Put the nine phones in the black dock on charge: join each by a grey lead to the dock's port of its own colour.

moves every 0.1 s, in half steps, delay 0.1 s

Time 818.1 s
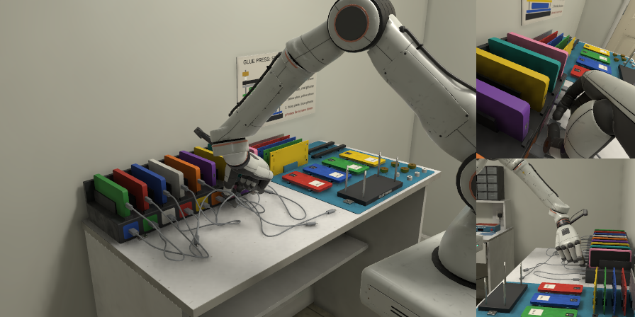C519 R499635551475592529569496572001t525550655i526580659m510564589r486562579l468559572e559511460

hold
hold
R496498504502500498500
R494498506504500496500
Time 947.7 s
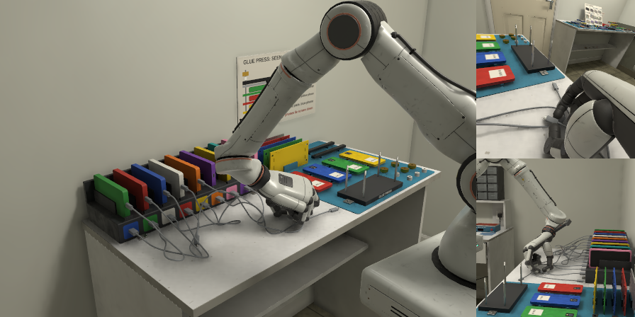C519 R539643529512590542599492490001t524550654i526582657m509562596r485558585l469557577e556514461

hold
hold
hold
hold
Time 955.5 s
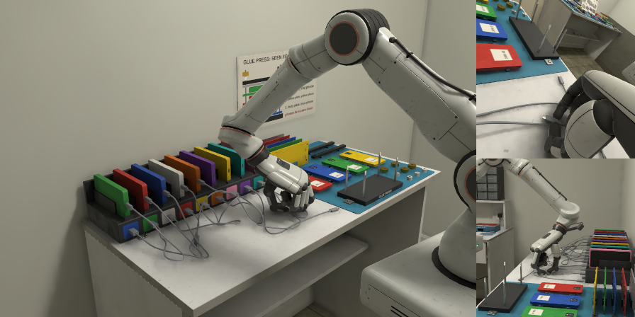C519 R537643534504599511598498481000t524552654i526581656m509562596r486557586l470557578e560518471

R502494500i501493497m500500496r499501496l500501497
R502488498t501506497m500501496r499501497l500501497
R502482498r499501497
R502480498m500502498r500502498l500501498
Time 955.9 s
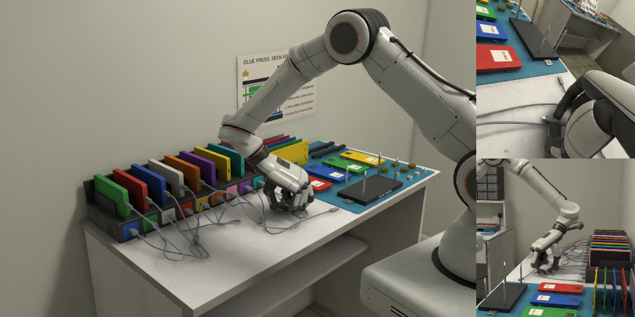C519 R537642534504599511598498481000t524552654i526580656m509562591r486558582l470558574e560518471

R502478500
R502482500
R502490500r499502499
R502496498
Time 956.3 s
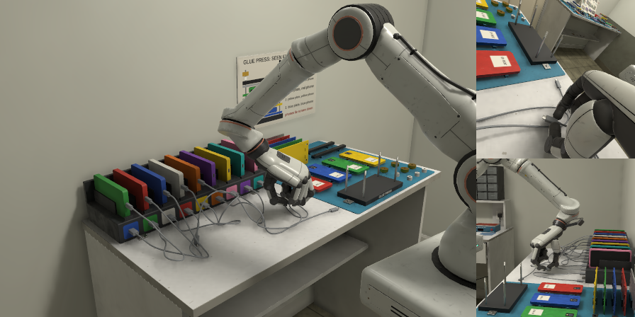C519 R537638534504599511598498482000t524552654i526580656m509564589r486560580l469559572e561516470

hold
hold
R502492498
R502484500500500502500
R502478500503494508500
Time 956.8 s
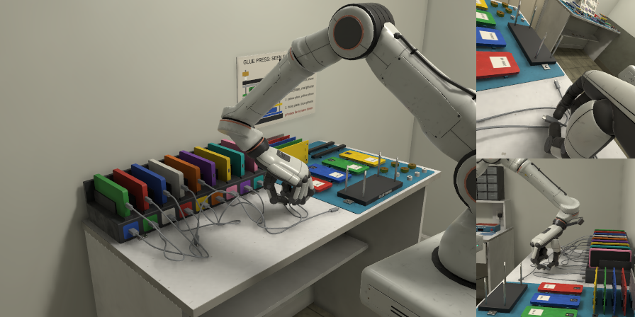C519 R537637534504599511598498481000t524552654i526580656m509564589r485561579l469559572e562515470

R500476498505488516500
R496470496506484525500
R492468495506482531500
R488468495505480533500
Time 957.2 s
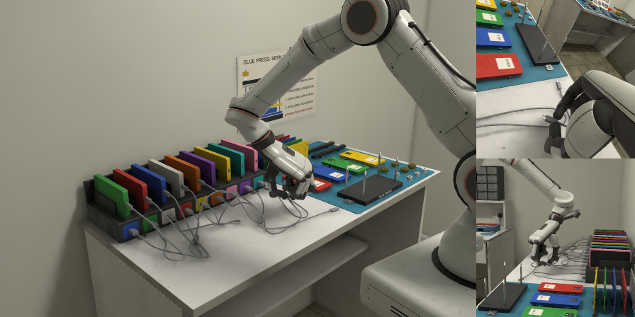C519 R535633534492599514599510489000t524552654i526580656m509564589r485561579l469559572e568507465

R484470495504480530500
R481474492502482530500
R477476492499482532500
R475474490499482534500
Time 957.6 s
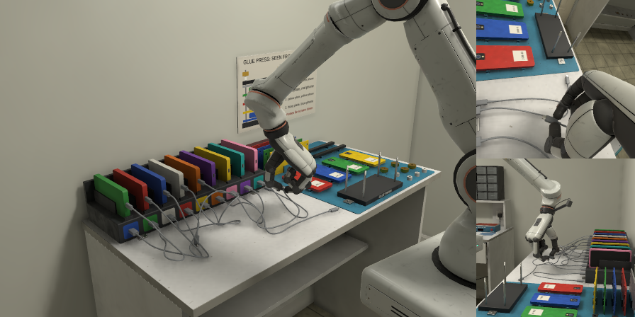C519 R530627533467593514594533504000t524552654i526580656m509564589r485561579l469559572e578497457

R471474490497482534500
R469476489495482534500
R467478491495482534500
R465480491495482534500
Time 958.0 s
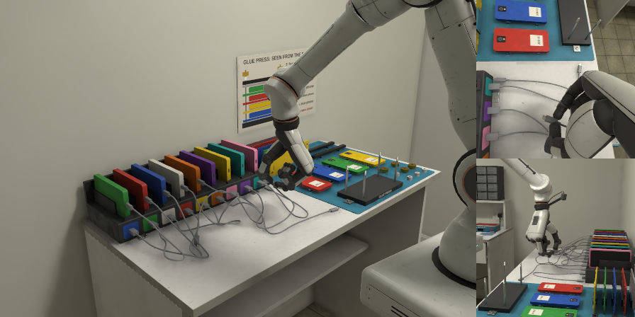C519 R522621530444583507582555515000t524552654i526580656m509564589r485561579l469559572e586492452

R463482489491482533500
R461482491489482533500
R460484493487484531500
R462488495486484531500
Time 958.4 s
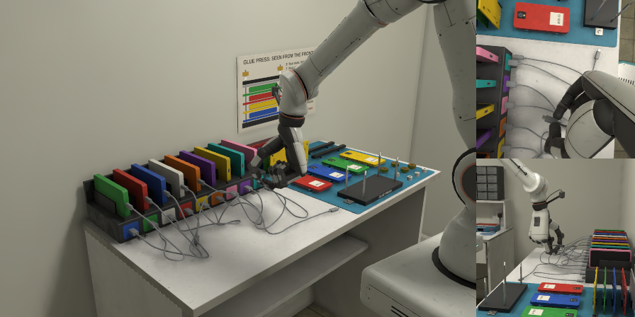C519 R513617528426567494565573521000t524552654i526580656m509564589r485561579l469559572e590490451

R464490495484484531500
R470494496481484533500
R474496498481484533500
R480498500481484533500
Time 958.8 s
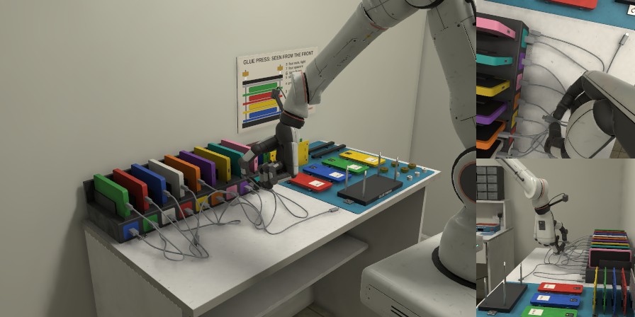C519 R504614526415548479545587518000t524552654i526580656m509564589r485561579l469559572e589493458

R484498503482486531500
R490500503484490527500
R494500502488494521500
R500500500493496511500
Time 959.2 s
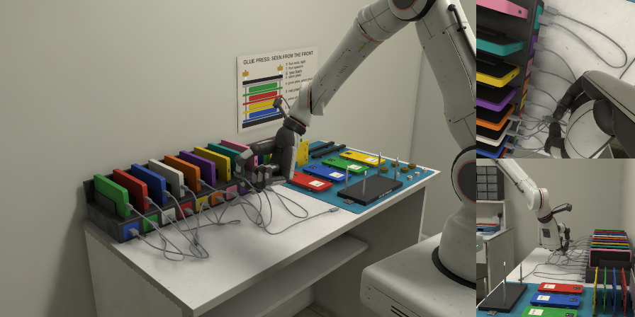C519 R500613526410526466524597510000t524552654i526580656m509564589r485561579l469559572e588499468

hold
R502498498500500502500
R500498498
hold
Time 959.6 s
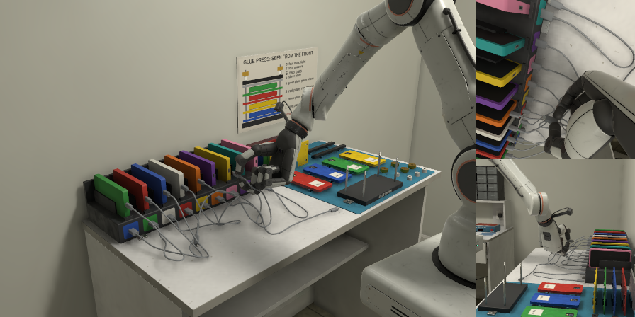C519 R500612526409520463519598508000t524552654i526580656m509564589r485561579l469559572e588501471

hold
hold
hold
R500500496
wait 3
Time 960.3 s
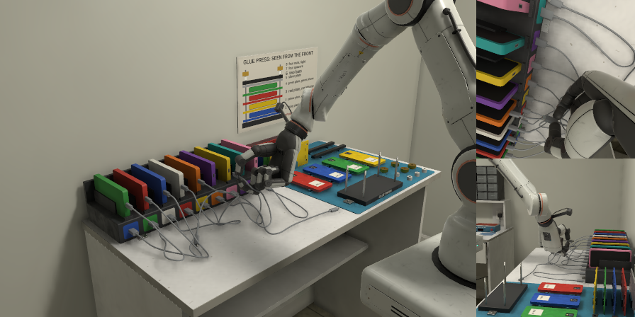C519 R499613526409520463519598508000t524552654i526580656m509564589r485561579l469559572e588501471

R491500513496498500500
R478502526494496500500t501507497
R469510536492494501500
R467516537492492503500
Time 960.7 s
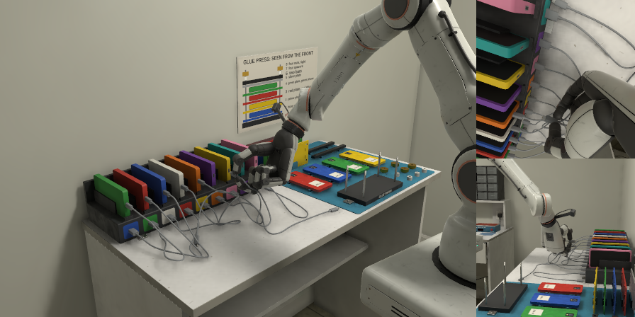C519 R497613529410520462519598506000t524552654i526580656m509564589r485561579l469559572e586504474

R471522534492494503500
R478522528494494502500
R484518519496498502500
R489510511
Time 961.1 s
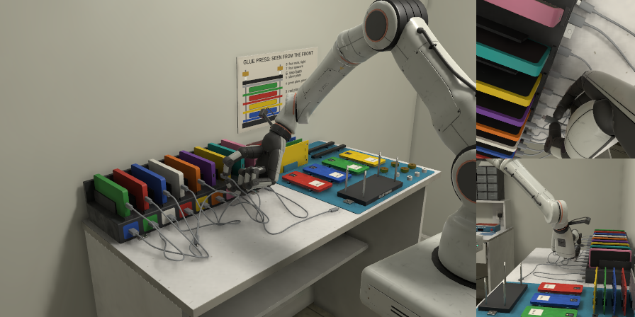C519 R491618536412516455518598501000t524552654i526580656m509564589r485561579l469559572e581515483

R496502504
hold
hold
R498500504500500500500t501509496i501492496
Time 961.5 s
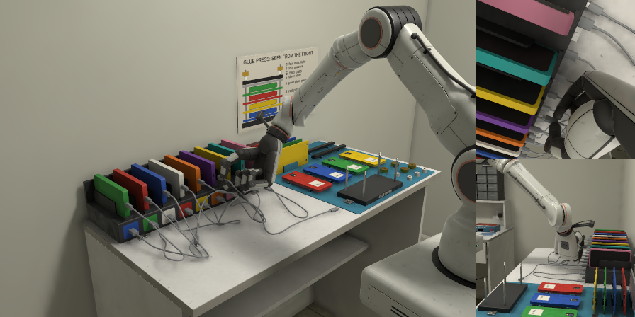C519 R489619537412515455517599500000t524552654i526580656m509564589r485561579l469559572e580517485

R493500509498498502500t502510496i502491496
R491500511496498502500
R495498510498498502500i502490495
Rt501510496
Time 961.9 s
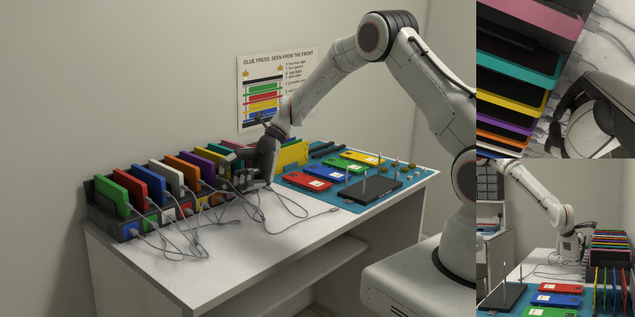C519 R487619539412514454516599498000t524553654i526580656m509564589r485561579l469559572e579520487

R500498500500500502500
hold
hold
hold
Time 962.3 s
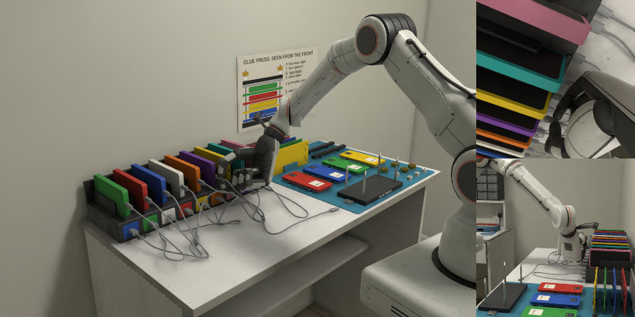C519 R487619540412513454515599498000t524553654i526580656m509564589r485561579l469559572e579521488

hold
R500496500500500498500
R500496500500502498500
R498496500500502498500
R498498500
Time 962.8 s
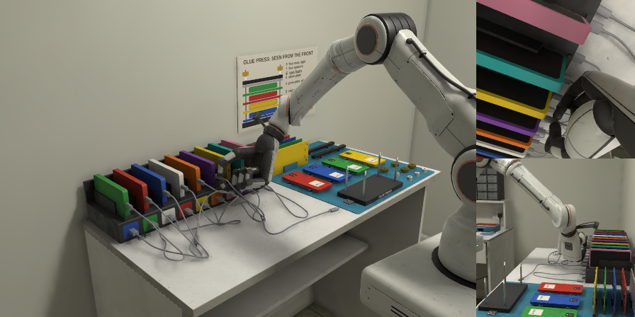C519 R487619540412514455516599498000t524553654i526580656m509564589r485561579l469559572e579521487

R498498502
R498500502
R498498504
R498498504
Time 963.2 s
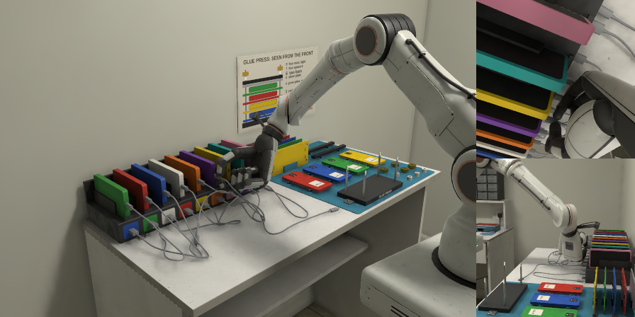C519 R486619540412514455517599498000t524553654i526580656m509564589r485561579l469559572e578521488

hold
hold
hold
R498496502t504515493i503486492m500500501r500500501l500500501
R496496504t505519490i504482489
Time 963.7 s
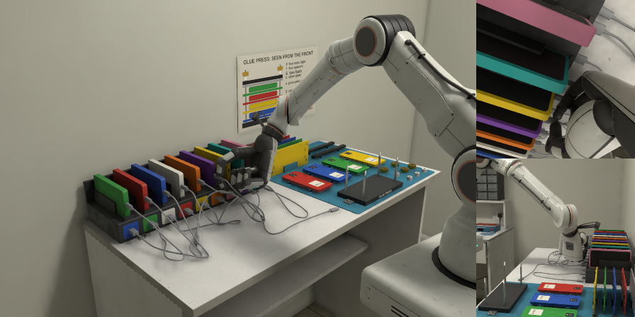C519 R486619541412514455517599498000t523553654i526580656m509564589r485561579l469559572e578522488

R496498504
R496496506t505519490i504481489m500500499r500501499l501500500
R494496506i504481490
R494496506
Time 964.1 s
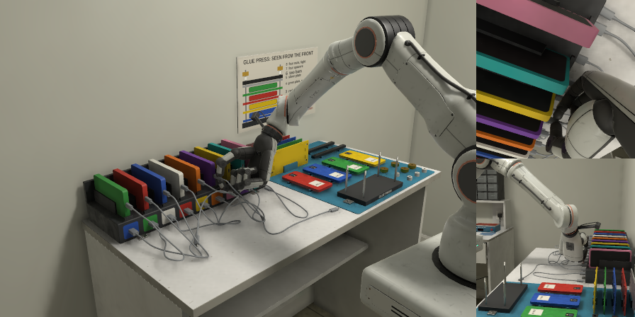C519 R486619541412514455517599497000t523554653i526580656m509564590r486561580l468560573e578522488

R496496504
hold
hold
R500496500t503510496i502490495
R502496498t501500500i500499500
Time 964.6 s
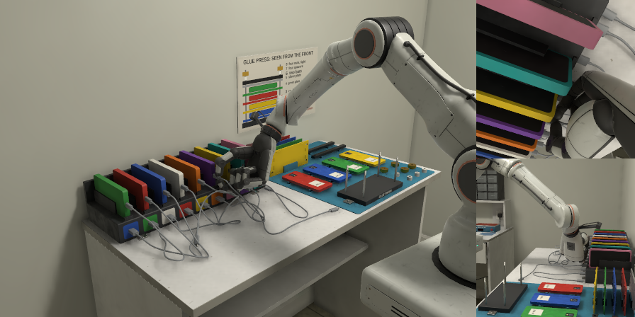C519 R485619542412514455517598497000t523554653i526580656m509564589r486561580l469560572e578523488

R502496496t500499500i500501500
Rt500499500i500501500
R502498498t500499499i500501499
R504498498t500498499i500502499
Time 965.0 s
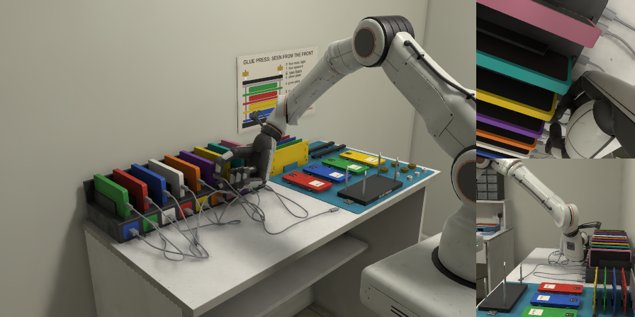C519 R485619542412514455517599498000t523551654i526582657m509564589r486561580l469560572e578522488

R508498501504500494500t500495500i499505500m500498506r500497504l501497503
R514498503509500491500t501495501i499506500m500497510r500498504l500498504
R522494506513500487500t501497501i499506501m500497511r500497509l501497508
R527490508513498487500m500500508l501500505
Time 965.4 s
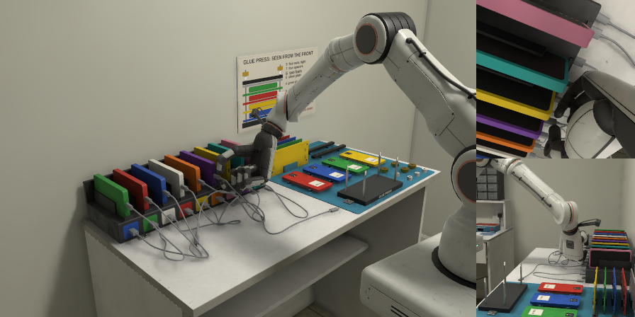C519 R487619542413520456522598502006t523547654i525587656m509561597r486559584l469557576e578520487

R533478511511498489500t501500500i500500501m500502505r500500505l501500503
R535472511509500487500i500498500m500500503r500500503l501500502
R530472506509500483500m500500503r500500503l500500502
R520478498508500477500r500500503l500500502
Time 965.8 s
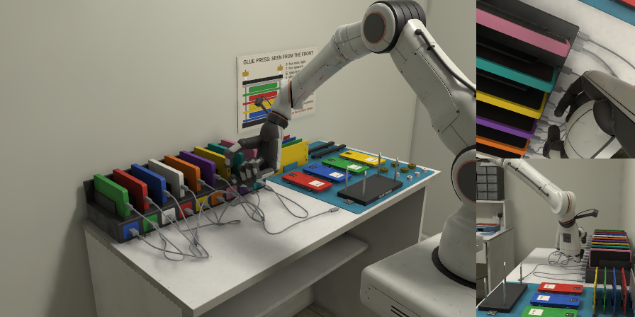C519 R494616545415532458531595510008t524546654i525588657m509561603r486558591l470556581e581514483

R517476489508502471500r500500502l500500502
R515472483509504467500r500499502
R518474471507506464500l501499501
R513480459503508462500l501499501
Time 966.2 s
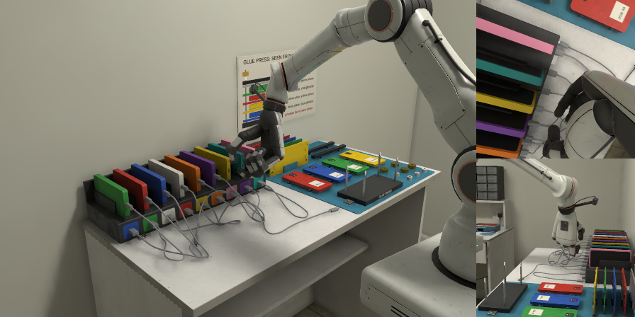C519 R499612543424552462551585514007t524546654i525588657m509561605r486557594l469556584e580508477

R496490444503508462500
R477498432505506464500
R468504427509506465500
R465504431513506465500
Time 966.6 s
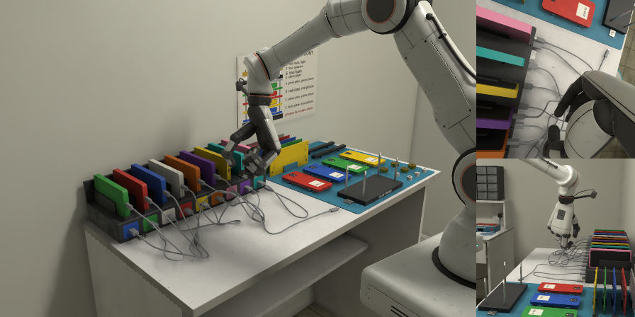C519 R498611531438572469573568513007t524546654i525588657m509561605r486557594l470555584e576504468

R463516431517502467500
R458526424519498467500
R456532420519496467500
R456530418520496470500
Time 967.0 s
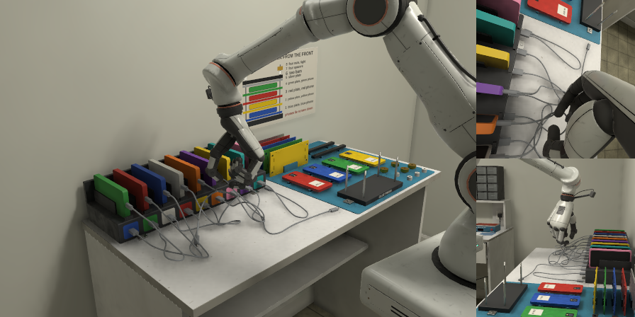C519 R490616517458589481587546520007t524546654i525588657m509561605r486557594l470555584e567504459

R460528419520498472500
R462526419522504474500
R466524427522510476500
R469522437524516478500
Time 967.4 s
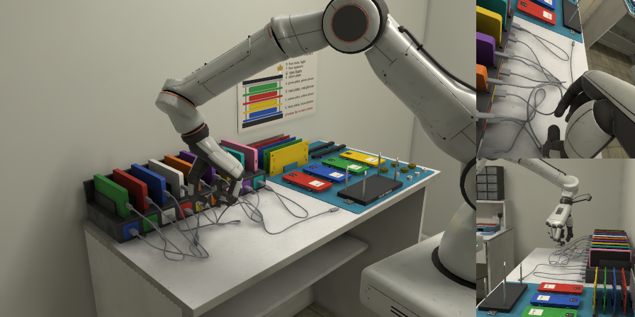C519 R482623500478598497595522524007t524546654i525588657m509561605r486557594l470555584e554510451

R470530453526516480500
R473542466526512482500
R477540484523508488500
R484526499519504493500
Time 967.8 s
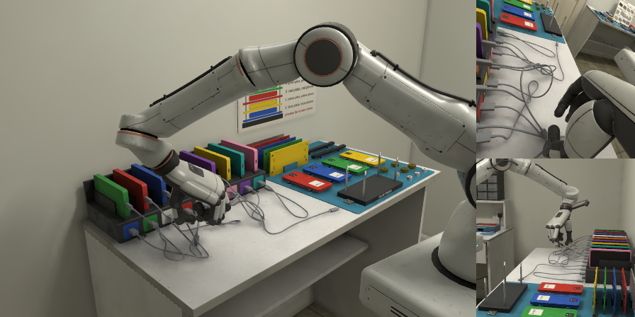C519 R476630492494598517599503516007t524546654i525588657m509561605r486557594l470555584e540523444

R492510503510502497500
hold
hold
hold
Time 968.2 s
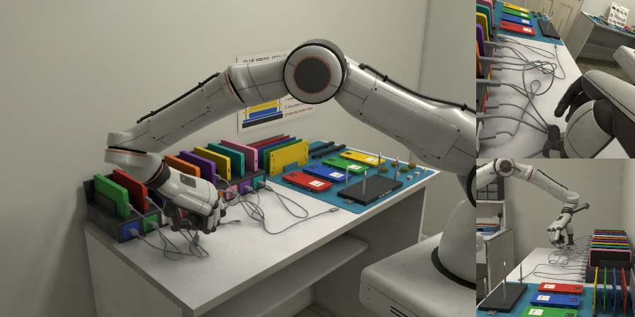C519 R474633493497597524599500515007t524546654i525588657m509561605r486557594l470555584e536530443

hold
hold
R504498500
R504498502
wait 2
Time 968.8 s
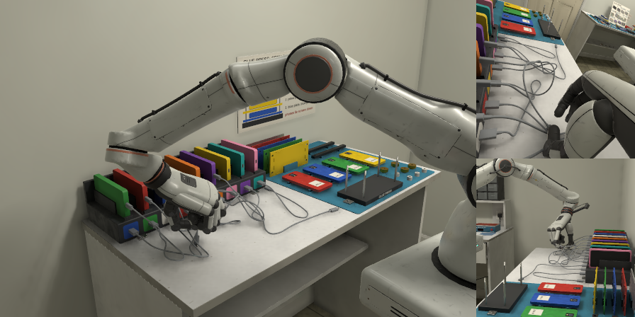C519 R474633493496597524599500515007t524546654i525588657m509561605r486557594l470555584e536529443

hold
R504508498500504504500
R504520498499506508500
R502526500497506508500
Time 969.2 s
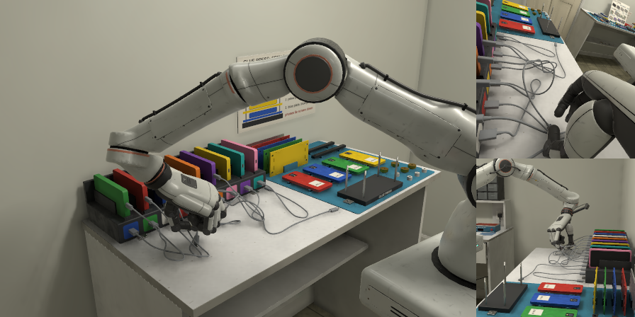C519 R474634493495597524599502513007t524546654i525588657m509561605r486557594l470555584e536529443

R502524500498504506500
R502524500
R502522498
R500514498
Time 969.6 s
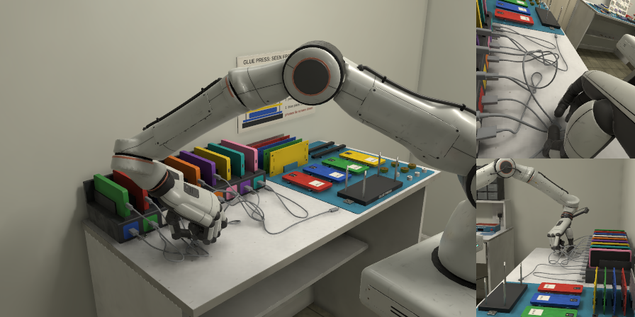C519 R474640493493597523599505511007t525546654i525588657m509561605r486557594l470555584e535530444

hold
Rt499500501
hold
hold
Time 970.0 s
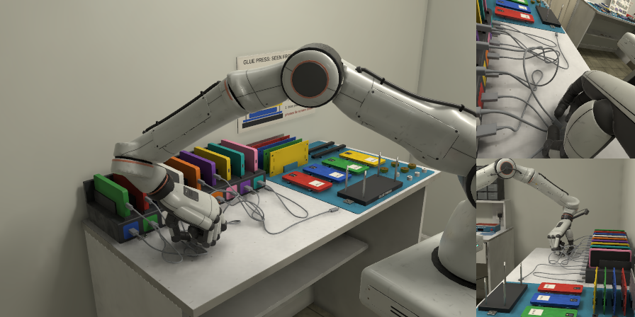C519 R474641493492597523599505511007t525546655i525588657m509561605r486557594l470555584e535532444

hold
Rt499500500
hold
hold
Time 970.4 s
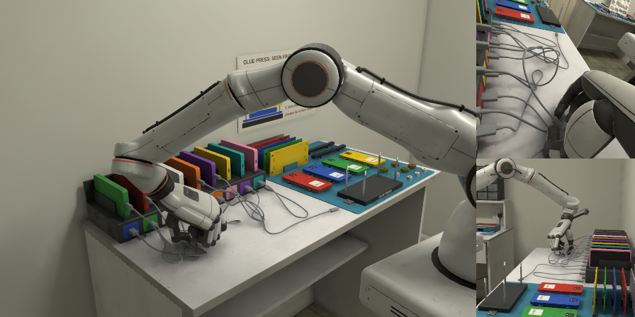C519 R474641493492597523599505511007t525546655i525588657m509561605r486557594l470555584e535532444

hold
R504498502t500504500i501495500
R506500502t500505500i501494500
R506500502i501494500
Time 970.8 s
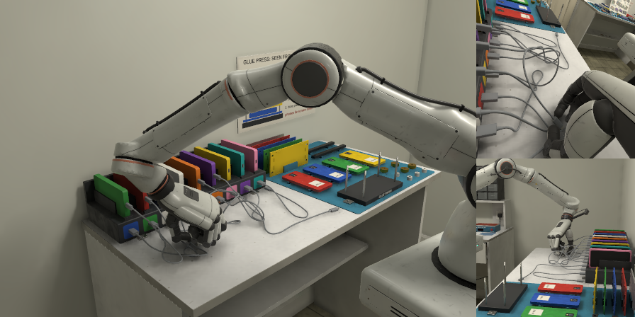C519 R474641493492597523599505511004t525548655i525585657m509561605r486557594l470555584e535531444

Rt500503500i501494500
Rt500500499i500498499
Rt500504497i500495497m500500498r500501497l500501498
Rt500507497i501492496m500500495r500500496l501500496
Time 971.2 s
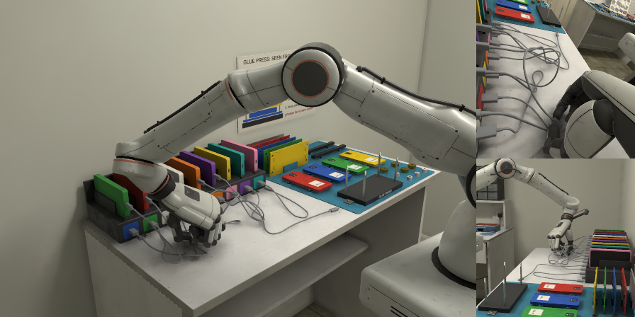C519 R474642494492597523599505511001t525549655i526582657m509561605r486557594l470555584e535531444

Rt500508497r500500496l501501496
Rm500500495r500500496l501501496
Rm500500496r500500496l501501496
Ri501495498m500500496r500500496
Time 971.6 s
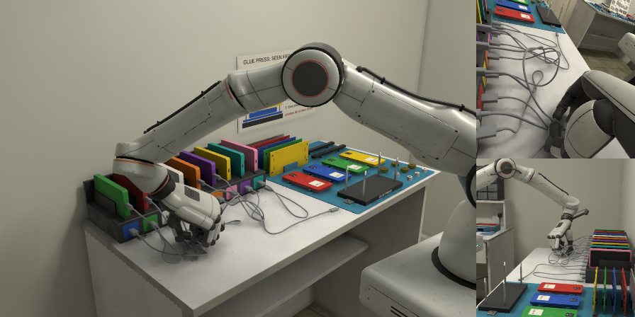C519 R474642494492597523599505511000t524553654i526577656m509562598r486557589l470557579e535531444

Rt501506498m500500496r500501496l500501497
Rm500500496r500501496l500501497
R502496500i501495498m500500496r500501496l500501497
R506488502502498498500m500501496r499501497l500501497
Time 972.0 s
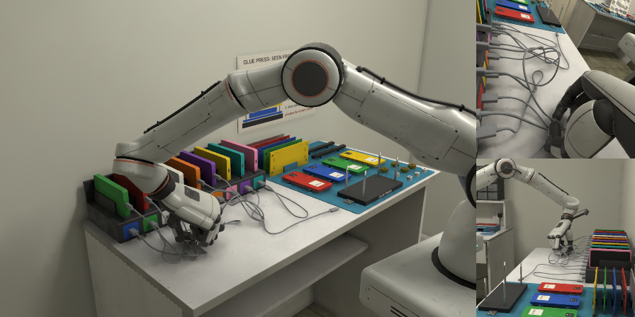C519 R474642494492597523599505511000t524553654i527577656m509562593r486558583l470558575e535531444

R508480503502498496500
R508476503500498496500i501494497m500502498r499502498l500501499
R508474505500498496500
R510476505498496496500
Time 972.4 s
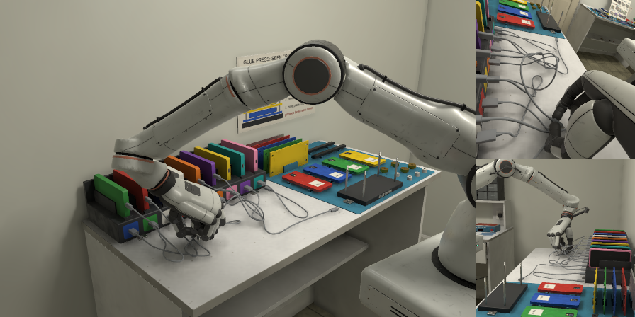C519 R476638494494597524599503512000t524553654i527577656m509563590r486559580l469559573e536530444

R510478503498496496500r500502499
R508486501
R504494500500498498500
hold
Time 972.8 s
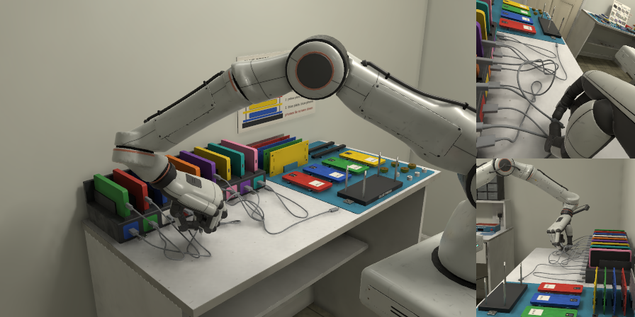C519 R477634495496597523599501515000t524553654i527577656m509564589r486561580l469559572e537528444

R502500498500500500500
hold
hold
hold
hold
